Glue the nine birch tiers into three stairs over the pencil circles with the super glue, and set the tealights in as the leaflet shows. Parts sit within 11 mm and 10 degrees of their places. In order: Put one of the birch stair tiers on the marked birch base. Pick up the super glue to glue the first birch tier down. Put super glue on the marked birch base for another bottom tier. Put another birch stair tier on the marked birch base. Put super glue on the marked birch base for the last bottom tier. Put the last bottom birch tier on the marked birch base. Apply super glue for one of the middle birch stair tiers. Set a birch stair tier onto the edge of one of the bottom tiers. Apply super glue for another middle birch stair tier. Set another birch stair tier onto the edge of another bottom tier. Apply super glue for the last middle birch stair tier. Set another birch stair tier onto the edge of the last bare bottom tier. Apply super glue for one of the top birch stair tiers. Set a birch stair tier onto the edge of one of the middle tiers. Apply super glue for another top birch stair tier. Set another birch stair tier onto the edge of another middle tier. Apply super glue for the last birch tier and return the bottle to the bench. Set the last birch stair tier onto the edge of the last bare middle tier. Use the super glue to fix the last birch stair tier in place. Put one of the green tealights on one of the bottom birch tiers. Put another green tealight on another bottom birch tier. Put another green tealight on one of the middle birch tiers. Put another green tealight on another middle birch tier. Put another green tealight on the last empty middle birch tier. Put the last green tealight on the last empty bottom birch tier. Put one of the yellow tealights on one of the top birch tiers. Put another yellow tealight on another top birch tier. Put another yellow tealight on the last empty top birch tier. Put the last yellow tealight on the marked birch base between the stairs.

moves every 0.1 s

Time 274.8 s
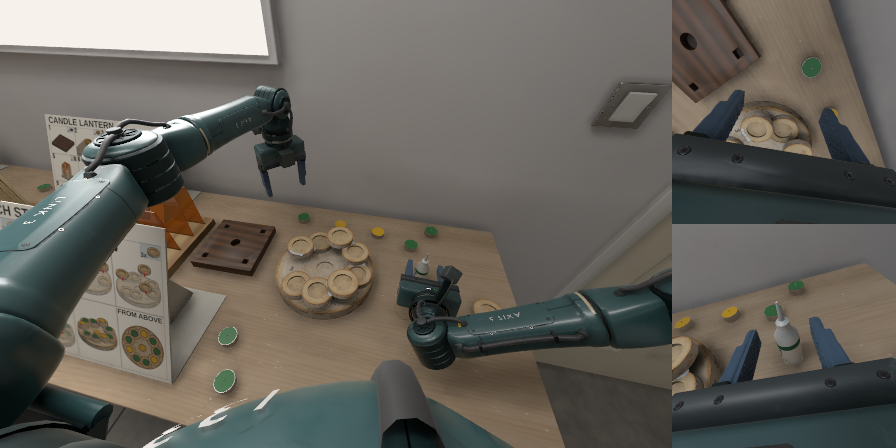C542 R551612345525530592596500474056e601559287 L464595393500600500582500557086e435540324 E512542

R511455489492502504536
R529470485481503508500e538459476
R543487479472504511500
R548498475468505512500
R548507473467507512500
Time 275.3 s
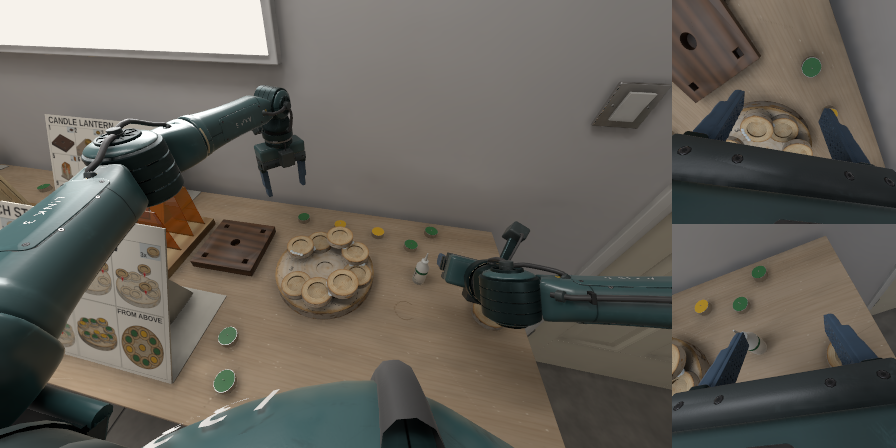C542 R569601335523568570594502467091e620540272 L464595393500600500582500557086e435540324 E512542

R547512473467508512500
R541522475471507511500
R532536480477505509500
R521543486484504505500
R510538493
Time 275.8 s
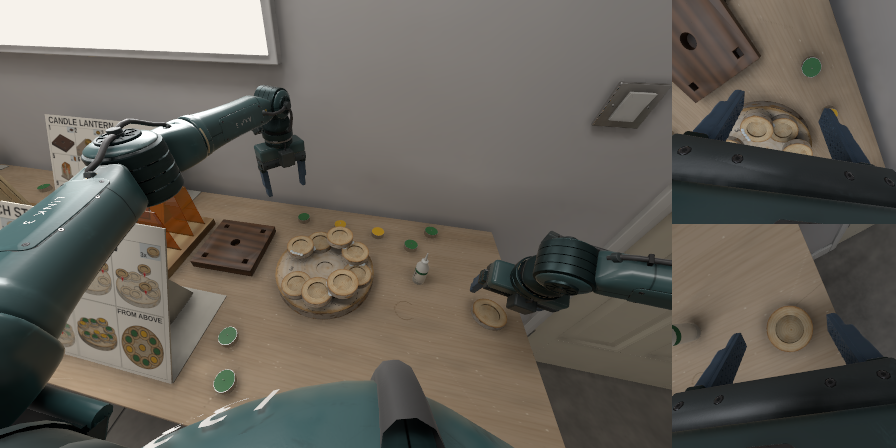C542 R586615326516592535591500458092e628537259 L464595393500600500582500557086e434540324 E512542

R502525497
R500511499500500500500
hold
R500500500
hold
R500505500
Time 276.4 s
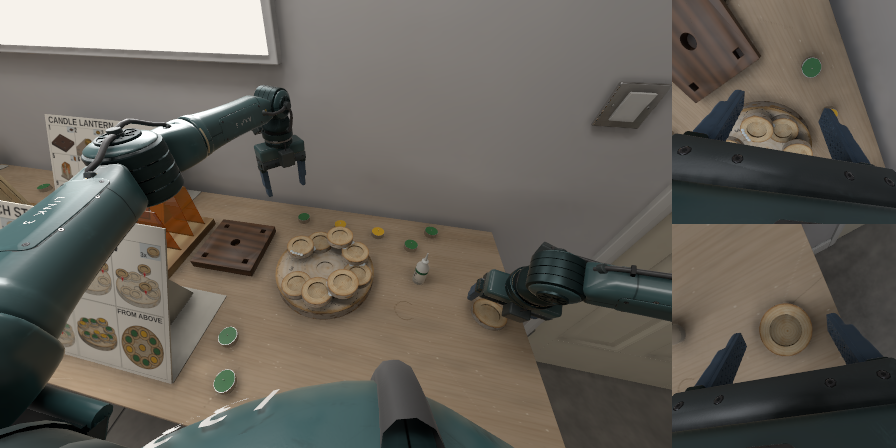C542 R587622325516593534590500457092e628540260 L464595393500600500582500557086e435539324 E512542

R499514500e497502506
R499520500e496507507
R499520499e497509505
R500514499e498506503
R500506500
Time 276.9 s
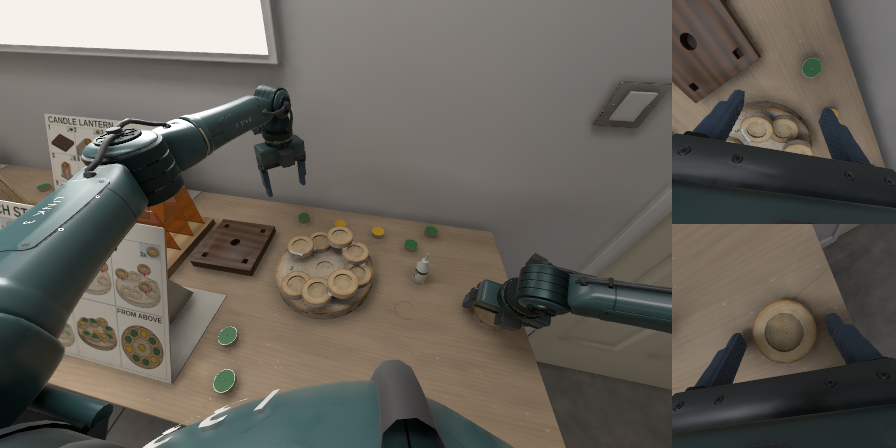C542 R586630325516593534590500457092e626543262 L464595393500600500582500557086e435539324 E512542

hold
hold
R500500500500500500463
hold
hold
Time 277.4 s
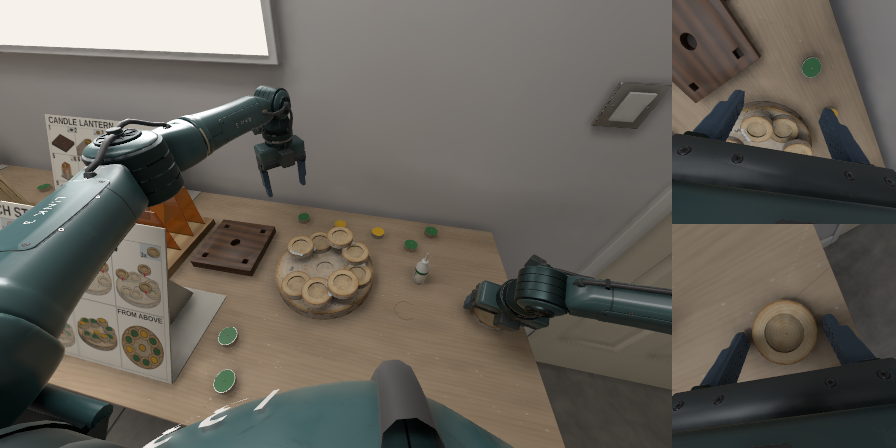C542 R586630325516593534590500457080e626543262 L464595393500600500582500557086e435540324 E512542

hold
hold
hold
hold
hold
R500484501
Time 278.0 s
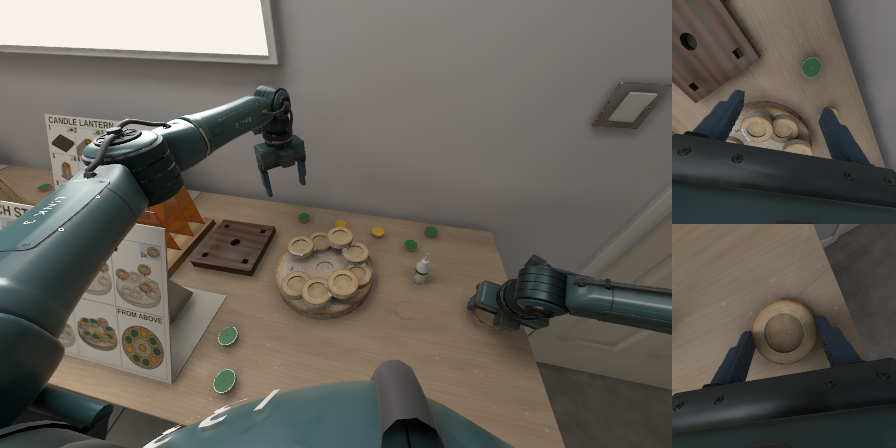C542 R586630325516593534590500457069e626543262 L464595393500600500582500557086e435540324 E512542

R500468503
R497454505502498501500
R494449507505497501500
R489446511509494501500
R485446514513492502500
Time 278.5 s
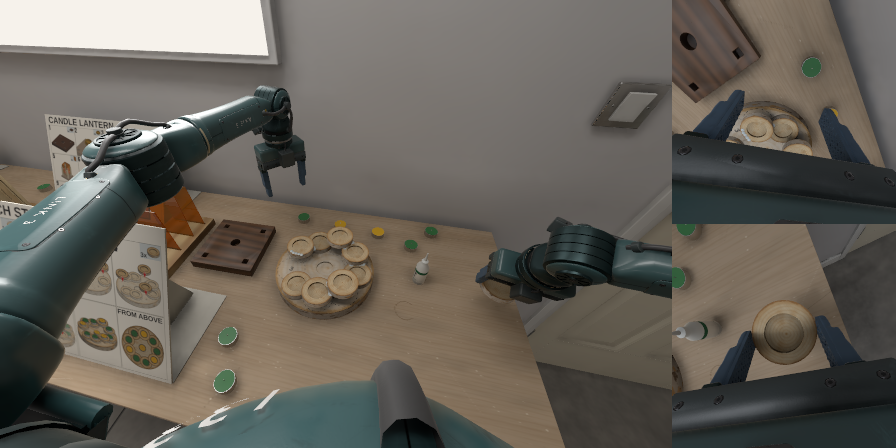C542 R583604329512589544593505463069e629535257 L464595393500600500582500557086e435540324 E512542

R479451517517489502500
R475457519521487502500e503493491
R473465520524486501500
R473472519525487500500
R473479518525488500500
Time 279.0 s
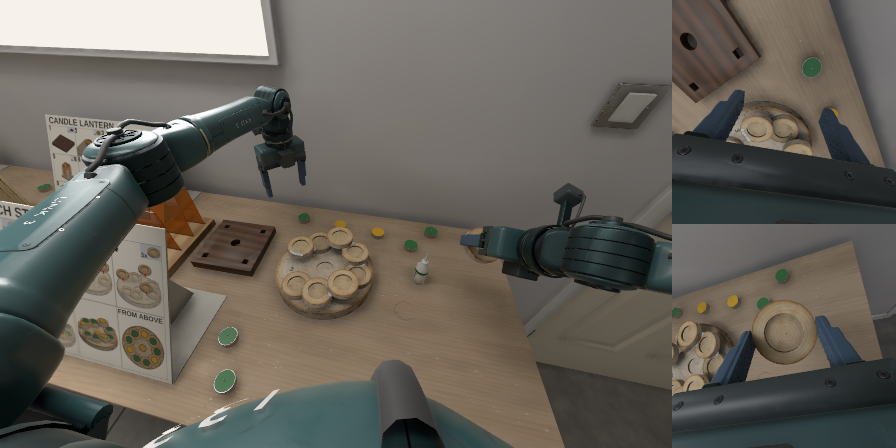C542 R570585338497565576598516490069e630533253 L464595393500600500582500557086e435540324 E512542

R472482517525489499500
R472485516525489498500
R471487515526490498500
R469488516527491497500
R464488516526490497500
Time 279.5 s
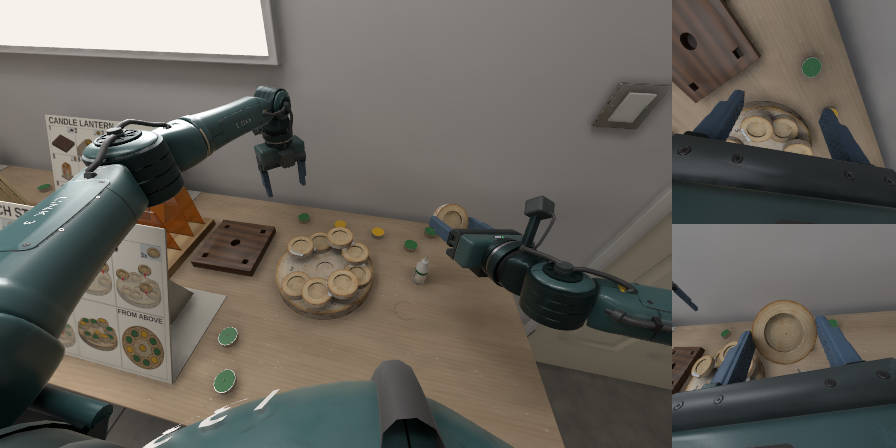C542 R554578347483526595598511515069e628544258 L464595393500600500582500557086e435540324 E512542

R457488517525489498500e483525527
R451490517523487499500e478524530
R446493516517486500500e476520531
R443496515510484501500e475516529
R442499513503481502500e476509527
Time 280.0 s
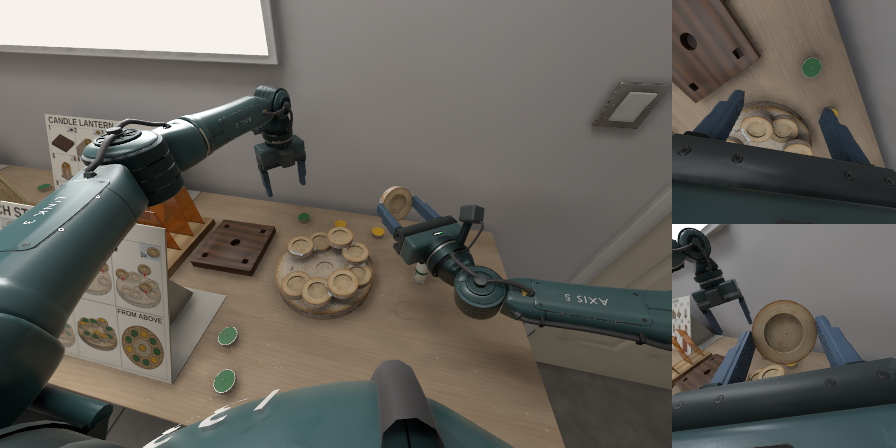C542 R527574355459497591591504541069e616555273 L464595393500600500582500557086e435540324 E512542

R442502511497479504500e477503525
R445504509492478506500
R448505507489477507500
R453506504487476507500
R456506502486476507500
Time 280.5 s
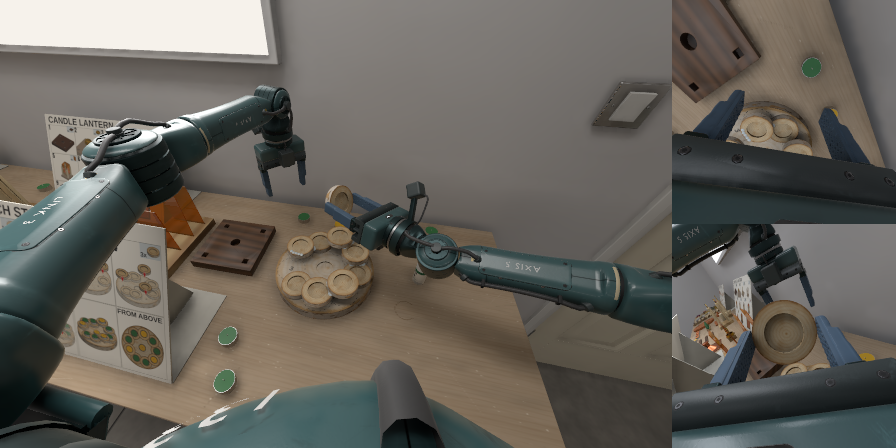C542 R499577358426503567566523572069e604559283 L464595393500600500582500557086e435539324 E512542

R457506501486477507500
R457507501487477506500
R455509501487477504500
R453511500487477501500
R456512497489480492500
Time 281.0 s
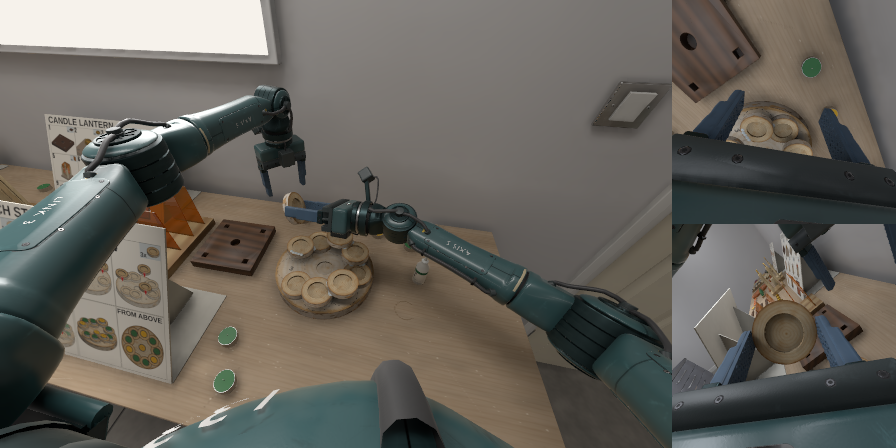C542 R475582358405510529530546584069e583577287 L464595393500600500582500557086e435539324 E512542

R464514494493484483500
R477514494497490476500
R488515495499494473500
R497514496501497473500
R501513495502498472500
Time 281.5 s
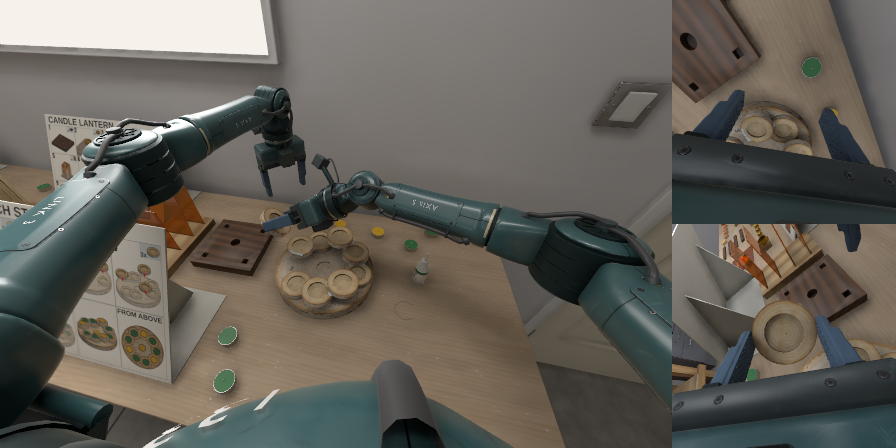C542 R466589355415551515536534587069e572555300 L464595393500600500582500557086e435539324 E512542

R503513495503499472500
R504514495503498472500
R505517495502498473500
R506520495502497473500
R508529494502497473500
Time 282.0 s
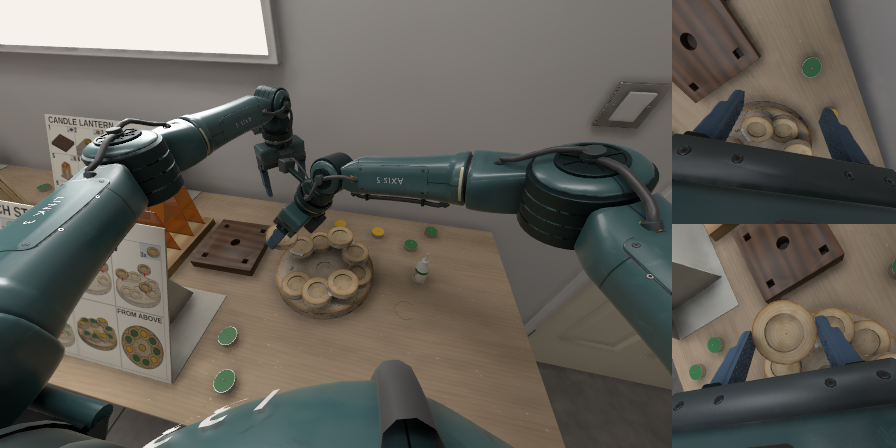C542 R468598352449585516544509590069e558534303 L464595393500600500582500557086e435539324 E512542

R509536494501497476500
R508535496500499484500
R506529497500499493500
R504517498
hold
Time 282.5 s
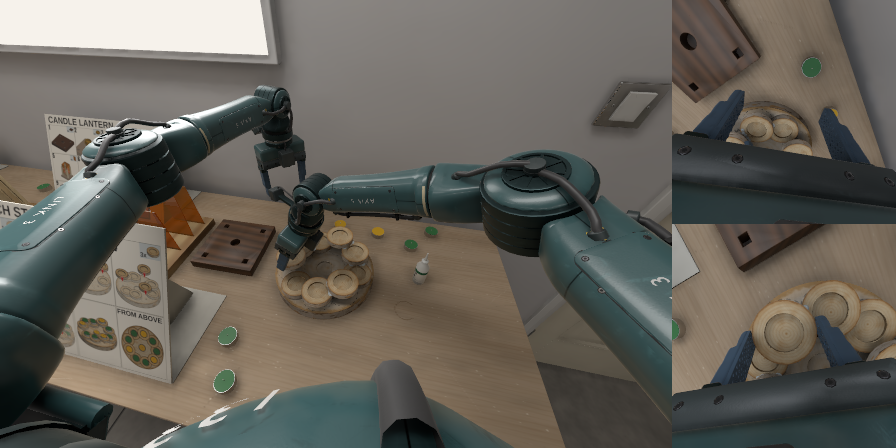C542 R471612350466593516543500590069e548536302 L464595393500600500582500557086e434539324 E512542

hold
hold
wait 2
R498501501
R497503502
R497505501
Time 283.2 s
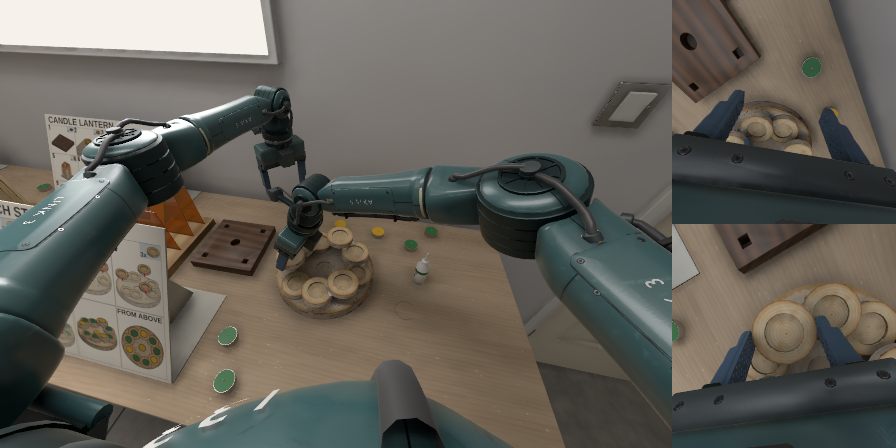C542 R470613351466593516542500591069e548537302 L464595393500600500582500557086e435539324 E512542

R498506501
R499504501
R500502500
R500501500
hold
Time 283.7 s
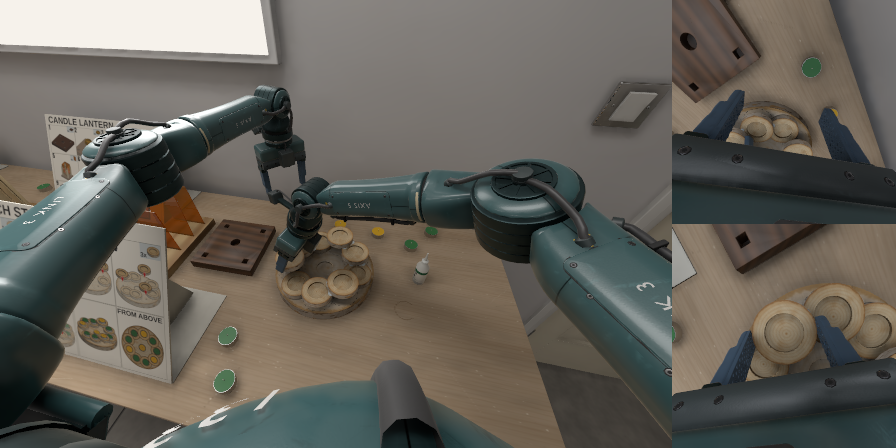C542 R470615351466593516543500591069e547538302 L464595393500600500582500557086e435539324 E512542

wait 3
R500501500
hold
R500501500
hold
hold
R500501500
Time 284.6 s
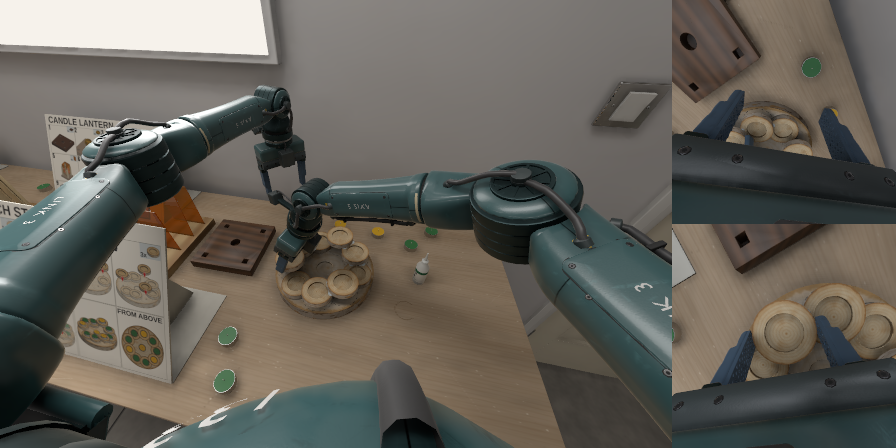C542 R470615351466593516543500591069e547539302 L464595393500600500582500557086e435539324 E512542

hold
hold
hold
hold
R500501500
hold
hold
hold
hold
R500501500
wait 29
R500500500
hold
hold
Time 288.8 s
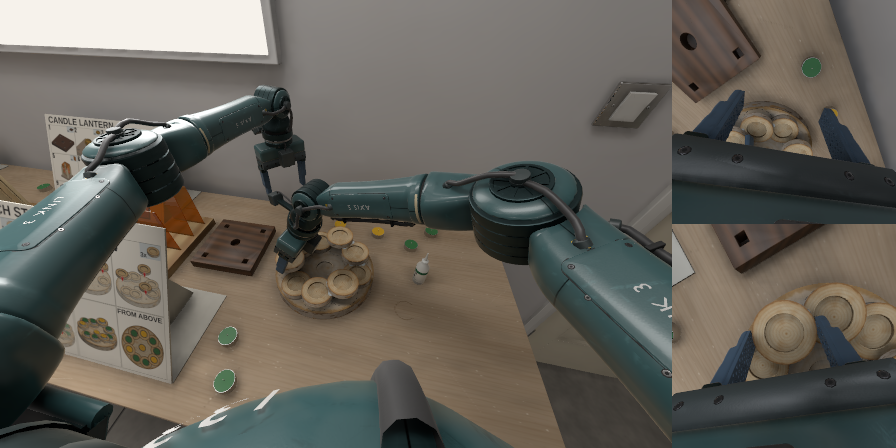C542 R470616351466593516542500591069e547539302 L464595393500600500582500557086e435539324 E512542

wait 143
R500499500
hold
R500498500
hold
hold
hold
hold
R500498500
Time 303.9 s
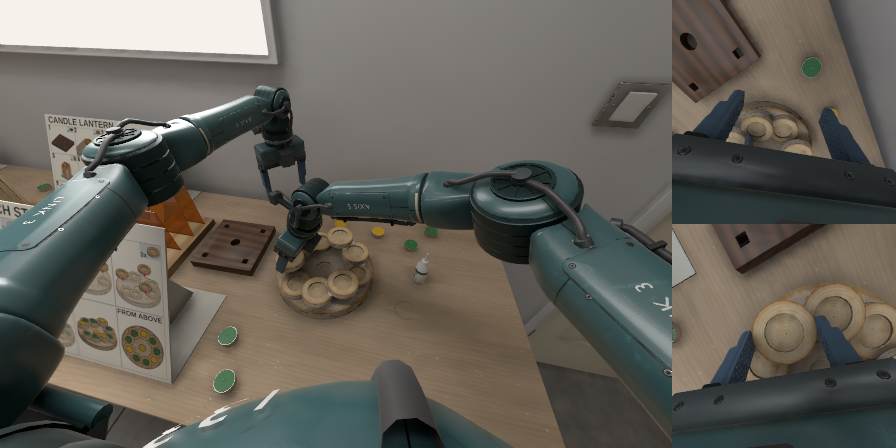C542 R470615351466593516543500591069e547539302 L464595393500600500582500557086e435539324 E512542

R500496500
R500495500
R500496500
hold
hold
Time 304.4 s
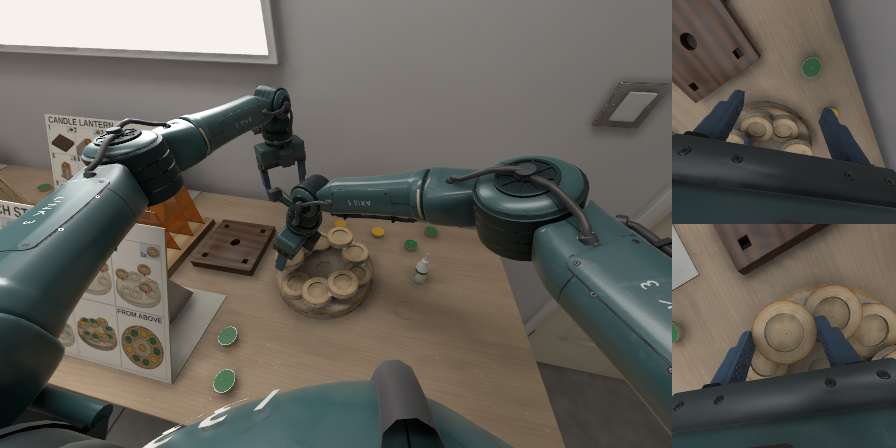C542 R470613351466593516543500591069e547537302 L464595393500600500582500557086e435539324 E512542

hold
R500501500
R500502500
R500503500
R500503500
R500503500
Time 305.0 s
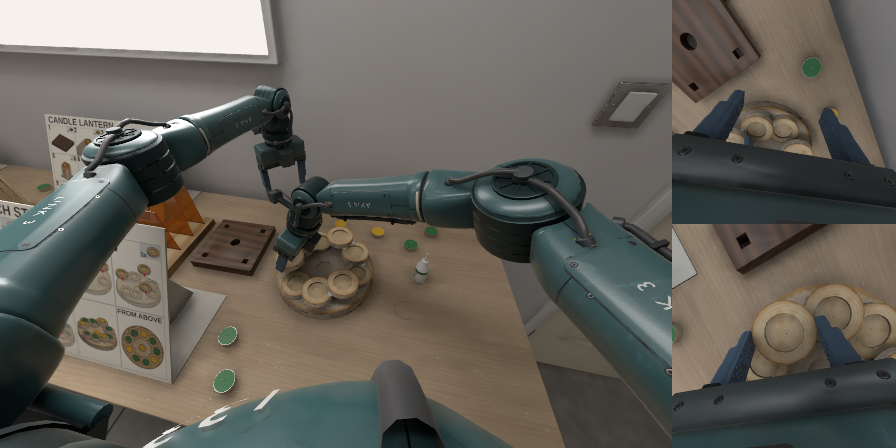C542 R470614351466593516543500591069e547538302 L464595393500600500582500557086e435539324 E512542

hold
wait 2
R500501500
R500502500
hold
hold
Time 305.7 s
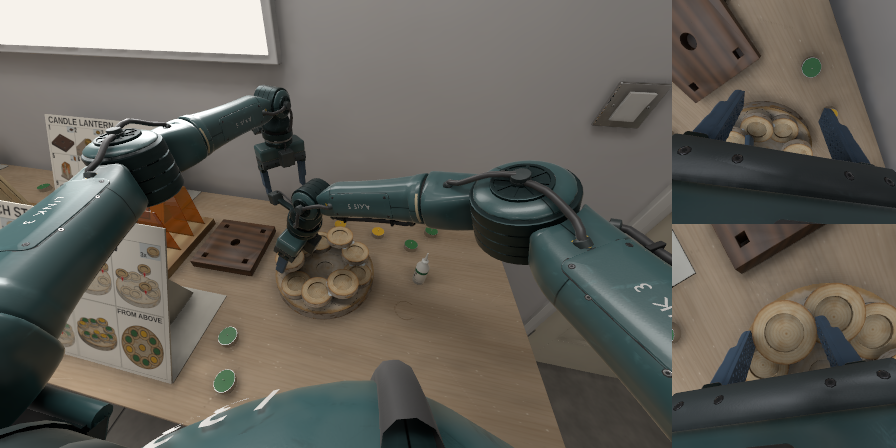C542 R470615351466593516543500591069e547539302 L464595393500600500582500557086e435539324 E512542

hold
hold
R500501500
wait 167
R500499500
hold
R500498500
hold
hold
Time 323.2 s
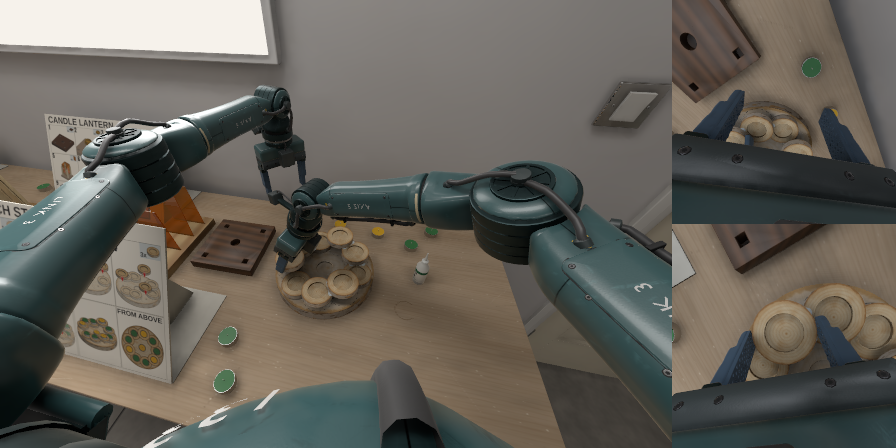C542 R470615351466593516543500591069e547539302 L464595393500600500582500557086e435539324 E512542

hold
hold
R500498500
R500496500
R500495500
R500496500
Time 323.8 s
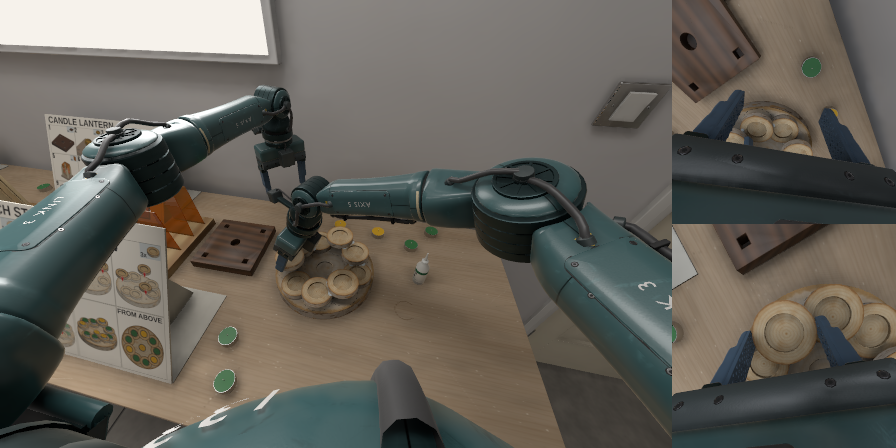C542 R470614351466593516543500591069e547538302 L464595393500600500582500557086e435539324 E512542

hold
hold
hold
R500498500
R500496500
R500496500
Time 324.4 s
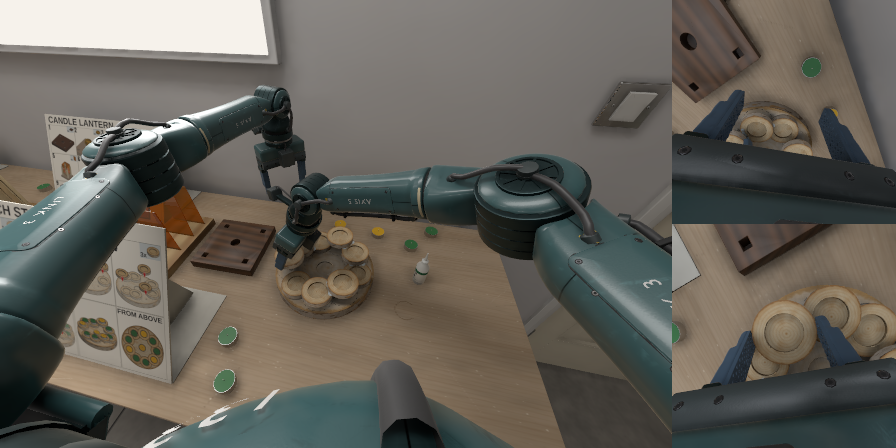C542 R470612351466593516543500591069e547537302 L464595393500600500582500557086e435539324 E512542

hold
hold
hold
R500493500
R500486500
R500483500
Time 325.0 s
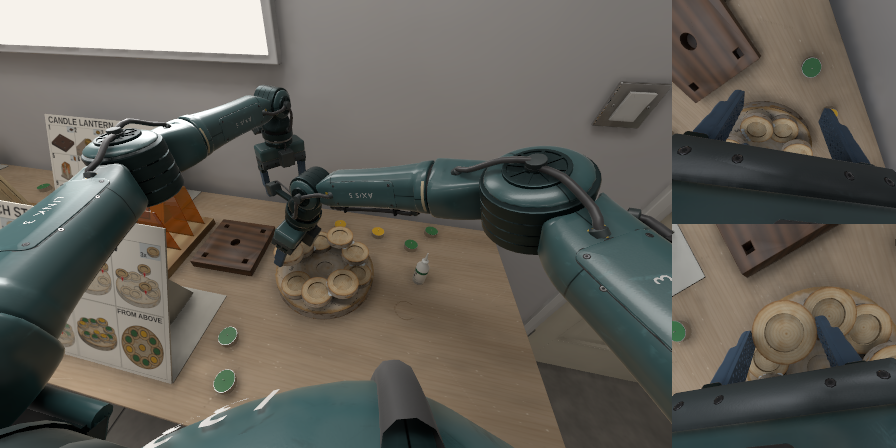C542 R470608351466593516543500591069e548535302 L464595393500600500582500557086e435539324 E512542

R500486500
hold
R500498500
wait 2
B500502500
B500508500
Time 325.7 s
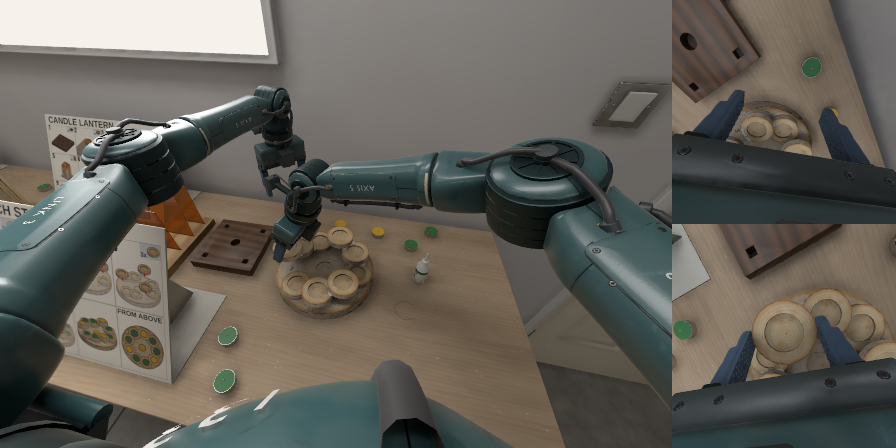C542 R470606351466593516542500591069e548533302 L463595393500600500582500557086e434539324 E512542

B500517500
B500524500
B500529500
B501531500
B501529500
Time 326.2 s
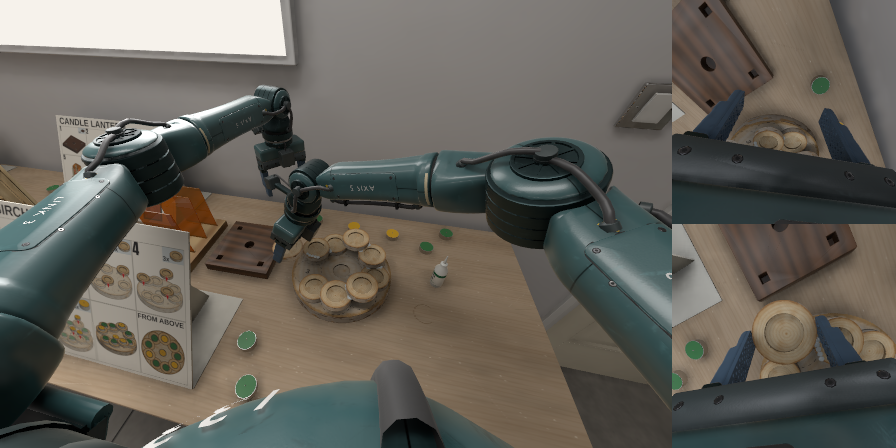C542 R470606351466593516542500591069e548533302 L464595393500600501582500557086e434539324 E512542

B500523501
B500516501
hold
hold
hold
